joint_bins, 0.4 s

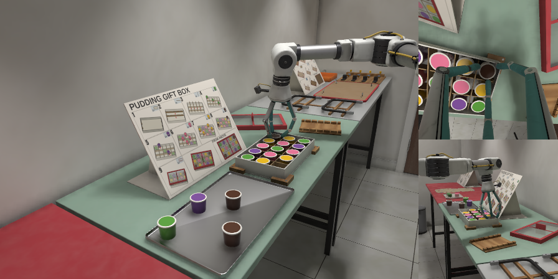R joints 105 65 -97 94 -96 87 -42, 584 -376 53, 11 -11 -99, -32 -94 7, 45, tips 0 -29 199, 25 14 199, -25 14 199. Torso joints 233. Base. Camera 204 710 482, 50 -79 -37, -85 -52 -4

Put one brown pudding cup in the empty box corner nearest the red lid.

138 125 125 129 133 135 133 73 128 126 128 129 129 128 126 130 128 129 128 128 128
